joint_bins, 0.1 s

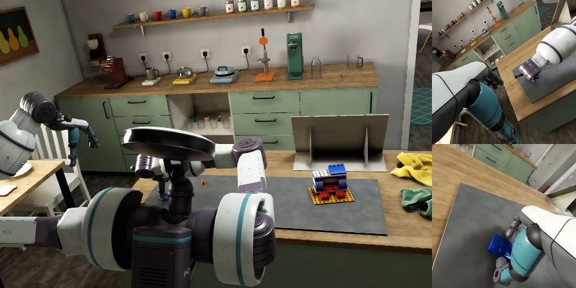R joints 122 -8 -97 87 -121 103 -60, 659 301 19, 0 0 -100, 90 -44 0, 33, tips 23 21 137, 23 95 139, 9 54 93. L joints 118 107 -33 131 110 -96 30, 361 459 395, 0 0 -100, -100 1 0, 119, tips 21 14 152, 30 -130 154, 6 -130 154. Torso joints 373. Base. Camera -707 -433 962, 85 31 -42, 28 -95 -13

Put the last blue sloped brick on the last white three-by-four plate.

127 128 127 128 128 127 128 65 128 129 128 128 127 127 128 128 128 128 128 128 128 128 128 128 255 128 128 128 128 128 128 128 128 128 128 128 128 128
